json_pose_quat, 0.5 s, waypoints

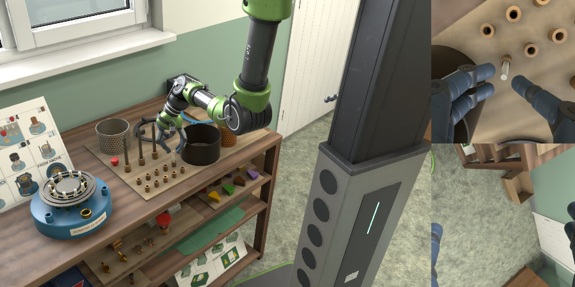R 212 -216 226, 55 3 -84, 84 5 55, 126, tips 0 -75 146, 12 74 147, -12 74 147. L 447 310 84, -9 -6 -99, 29 95 -8, 17, tips 0 17 145, 12 -17 147, -12 -16 146. Base. Camera -645 700 909, 73 -38 -57, -43 -90 3
{"right": {"position": [0.212, -0.216, 0.226], "rotation": [0.197, 0.659, 0.696, 0.206], "gripper": 0.126, "thumb": [0.000, -0.075, 0.146], "index": [0.012, 0.074, 0.147], "middle": [-0.012, 0.074, 0.147]}, "left": {"position": [0.447, 0.310, 0.084], "rotation": [0.039, -0.150, -0.987, 0.034], "gripper": 0.017, "thumb": [0.000, 0.017, 0.145], "index": [0.012, -0.017, 0.147], "middle": [-0.012, -0.016, 0.146]}, "base": [0.000, 0.000, 0.000]}

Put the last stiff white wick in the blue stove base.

{"left": {"position": [0.448, 0.311, 0.081], "rotation": [0.035, -0.150, -0.987, 0.035], "thumb": [0.000, 0.018, 0.146], "index": [0.012, -0.016, 0.147], "middle": [-0.012, -0.016, 0.147]}}
